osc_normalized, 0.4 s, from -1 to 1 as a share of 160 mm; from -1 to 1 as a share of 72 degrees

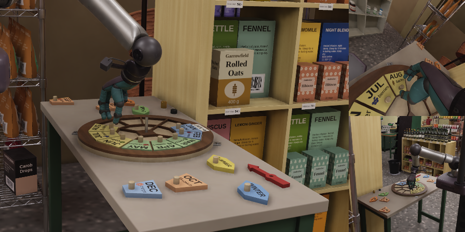R 438 86 55, -7 3 -100, -23 97 5, 33, tips 15 22 124, 23 70 125, 6 70 125, -10 42 59, -22 40 54. Base. Camera 0 -1224 437, 42 87 -26, 90 -42 5

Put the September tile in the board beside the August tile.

[-0.094, 0.574, 0.128, -0.009, -0.013, -0.390, 0.35, 0.000, 0.011, 0.000, 0.003, -0.009, 0.000, 0.000, -0.009, 0.000, 0.001, 0.003, 0.013, -0.002, -0.001, 0.014, 0.000, 0.000, 0.000]
